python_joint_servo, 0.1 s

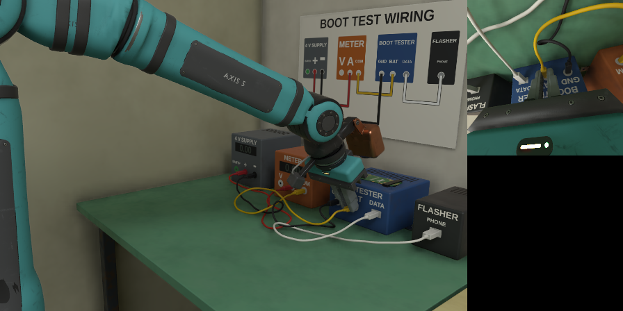R joints -7 -4 117 8 35 -14, 696 92 51, 51 14 -85, -27 96 0, 9. Camera 153 -617 344, 36 91 -22, 93 -37 0
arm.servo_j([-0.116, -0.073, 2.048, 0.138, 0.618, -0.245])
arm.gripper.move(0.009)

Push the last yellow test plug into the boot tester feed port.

arm.servo_j([-0.116, -0.074, 2.053, 0.144, 0.598, -0.251])
arm.gripper.move(0.000)
